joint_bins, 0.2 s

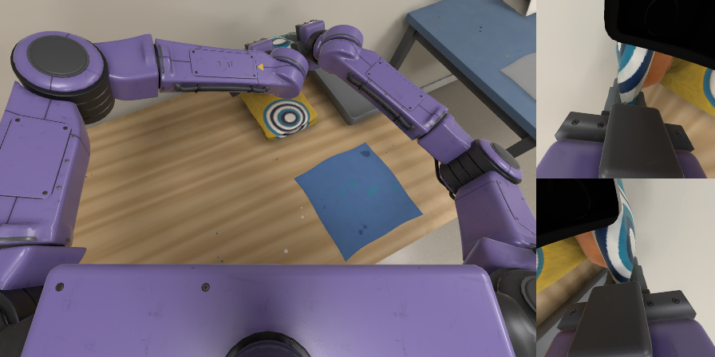R joints 58 30 120 86 -131 -51 -47, 711 -64 186, 78 38 -50, 45 22 87, 18. L joints 97 8 67 82 -106 -104 55, 651 49 186, 78 38 -50, -44 -23 -87, 18. Torso joints 741. Base. Head 0 66. Camera 110 0 654, 41 0 -91, 0 -100 0

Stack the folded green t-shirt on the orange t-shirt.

121 137 127 141 122 129 134 35 126 124 125 133 131 122 140 34 128 128 128 128 128 128
